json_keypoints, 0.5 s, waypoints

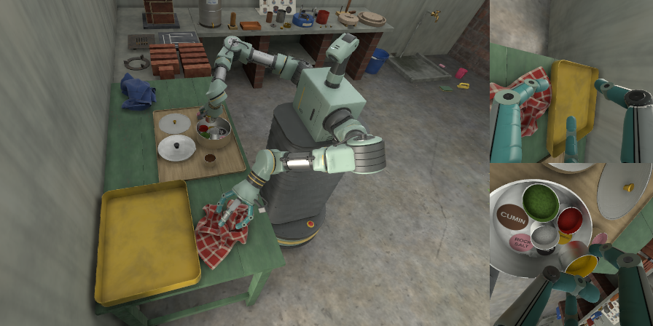R 498 -247 128, 1 -44 -90, 1 -90 44, 56, tips 0 29 102, 35 19 147, -34 19 147. L 584 420 256, 64 34 -69, 48 53 70, 80, tips 0 48 147, 42 -24 147, -42 -24 147. Base. Camera 717 820 1038, -25 -60 -76, -95 28 9
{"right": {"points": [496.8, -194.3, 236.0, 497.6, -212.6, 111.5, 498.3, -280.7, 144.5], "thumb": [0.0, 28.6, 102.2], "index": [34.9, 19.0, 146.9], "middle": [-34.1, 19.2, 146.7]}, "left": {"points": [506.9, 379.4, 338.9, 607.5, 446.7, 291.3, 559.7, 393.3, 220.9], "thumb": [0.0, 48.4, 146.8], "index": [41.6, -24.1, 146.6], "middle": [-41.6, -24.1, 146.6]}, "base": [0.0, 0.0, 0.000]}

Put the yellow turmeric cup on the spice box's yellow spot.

{"right": {"points": [490.1, -208.0, 232.0, 490.0, -234.3, 111.0, 489.8, -289.0, 138.4], "thumb": [0.0, 28.4, 101.7], "index": [28.8, 18.4, 145.9], "middle": [-26.9, 18.3, 145.6]}, "left": {"points": [506.8, 379.3, 339.0, 607.5, 446.8, 291.5, 559.5, 393.3, 220.7], "thumb": [0.0, 48.5, 146.9], "index": [41.9, -24.4, 146.6], "middle": [-41.9, -24.4, 146.6]}, "base": [0.0, 0.1, 0.000]}
